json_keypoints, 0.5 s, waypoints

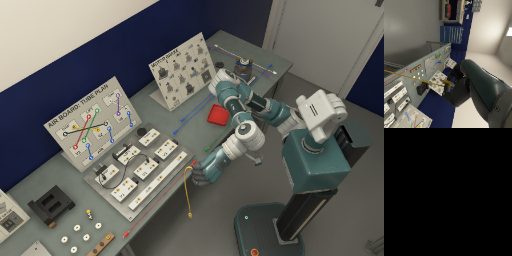R 505 98 1273, 70 -33 -63, 42 91 0, 2, tips 18 34 106, 18 56 108, 7 45 62, -10 43 56, -22 42 51. Base. Camera 562 555 2100, -7 -61 -79, -99 11 0
{"arm": {"points": [420.9, 137.5, 1348.4, 500.5, 88.2, 1272.5, 509.9, 108.1, 1272.5], "thumb": [17.9, 33.9, 106.4], "index": [18.5, 56.3, 108.0], "middle": [6.7, 45.5, 62.4], "ring": [-9.9, 43.4, 55.6], "little": [-22.1, 41.7, 50.9]}, "base": [0.0, 0.0, 0.000]}

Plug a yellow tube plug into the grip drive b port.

{"arm": {"points": [421.6, 136.7, 1348.2, 501.6, 88.3, 1272.3, 510.1, 106.4, 1272.3], "thumb": [18.0, 40.9, 103.3], "index": [19.7, 49.3, 104.3], "middle": [6.7, 45.6, 62.4], "ring": [-10.0, 43.0, 55.6], "little": [-21.8, 41.8, 51.0]}, "base": [34.9, 32.2, -0.009]}
